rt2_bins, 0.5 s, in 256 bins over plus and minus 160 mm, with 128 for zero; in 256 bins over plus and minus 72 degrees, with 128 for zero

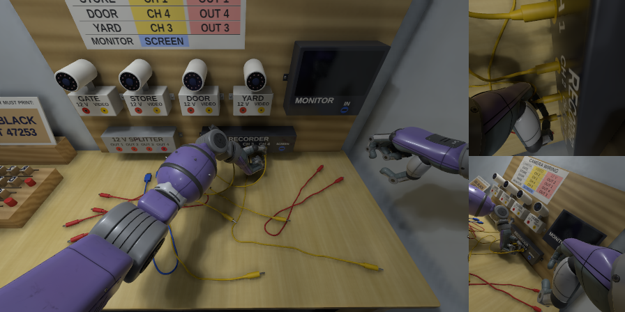R 481 -309 209, 36 17 -92, 82 40 40, 13, tips 17 27 107, 17 66 108, 6 44 74, -10 40 66. L 670 -111 68, 41 -91 -4, 9 0 100, 0, tips 16 -35 107, 19 -55 109, 7 -45 63, -10 -43 55. Base. Head 0 43. Camera 177 0 515, 74 0 -68, 0 -100 0

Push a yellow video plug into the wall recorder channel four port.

0 128 128 128 128 128 128 220 128 128 128 128 128 128 128 128 128 128 128 128 136 128 129 128 128 128 255 128 128 128 128 128 128 128 128 128 128 128 128 128 128 128 128 128
